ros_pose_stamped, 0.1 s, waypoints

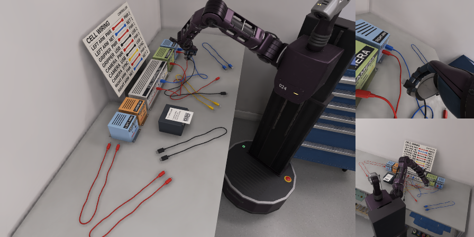R 158 -598 93, 2 -13 -99, -98 -19 1, 12, tips 13 27 104, 20 52 105, 5 52 105, -8 35 47, -18 34 43. Base. Camera 993 237 831, -45 -51 -73, -74 67 0
pose: {position: {x: 0.1584, y: -0.5981, z: 0.0928}, orientation: {x: 0.769, y: -0.636, z: 0.049, w: 0.044}}
gripper: {position: 0.0124}
thumb: {thumb_x: 0.0129, thumb_y: 0.0269, thumb_z: 0.1042}
index: {index_x: 0.0203, index_y: 0.0515, index_z: 0.1051}
middle: {middle_x: 0.0055, middle_y: 0.0523, middle_z: 0.1051}
ring: {ring_x: -0.0081, ring_y: 0.0349, ring_z: 0.0475}
little: {little_x: -0.0182, little_y: 0.0344, little_z: 0.0433}
base: {forward: 0.0000, left: 0.0000, turn_left: 0.000}

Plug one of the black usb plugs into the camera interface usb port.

pose: {position: {x: 0.1685, y: -0.6399, z: 0.0662}, orientation: {x: 0.867, y: -0.494, z: 0.057, w: 0.033}}
gripper: {position: 0.0000}
thumb: {thumb_x: 0.0145, thumb_y: 0.0400, thumb_z: 0.1003}
index: {index_x: 0.0191, index_y: 0.0448, index_z: 0.1029}
middle: {middle_x: 0.0051, middle_y: 0.0466, middle_z: 0.1029}
ring: {ring_x: -0.0082, ring_y: 0.0351, ring_z: 0.0472}
little: {little_x: -0.0177, little_y: 0.0336, little_z: 0.0432}
base: {forward: 0.0000, left: -0.0001, turn_left: 0.001}
